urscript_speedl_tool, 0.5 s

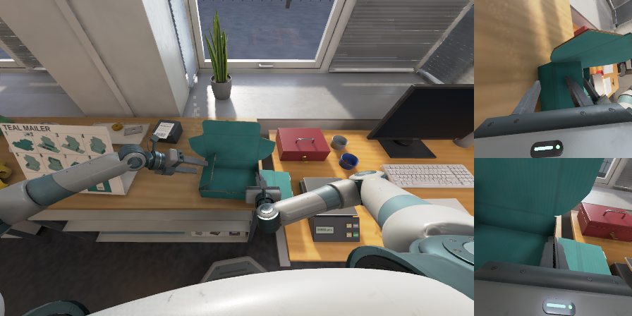R 98 647 404, -1 45 89, 100 1 0, 2. L -162 593 409, 66 68 32, 71 -70 0, 66. Base. Head -9 52. Camera 681, 0 79 61, 100 0 0

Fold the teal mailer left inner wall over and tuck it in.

speedl(in_tool([0.000, 0.001, 0.000, 0.00, 0.00, 0.00]), a=5) # right
rq_move(255) # right
speedl(in_tool([-0.019, 0.009, 0.045, 0.59, 0.34, 0.27]), a=5) # left
rq_move(142) # left
set_base([0.000, 0.000, 0.000])
set_head([0.00, 0.00])
